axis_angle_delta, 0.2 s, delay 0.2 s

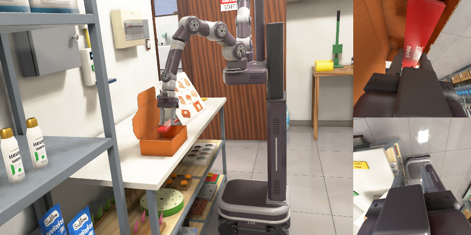R 76 -507 1059, 0 0 -100, -100 -6 0, 42. L 338 570 904, 0 34 -94, -100 0 0, 43. Base. Camera -218 1960 1339, 33 -91 -27, -94 -32 -9

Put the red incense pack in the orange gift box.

right position: 0.0 -0.1 -0.1
left position: -0.1 1.1 -0.2; rotation: 0.98 -0.17 -0.08 0.5; gripper: 3.3
base: 0.0 0.0 0.0
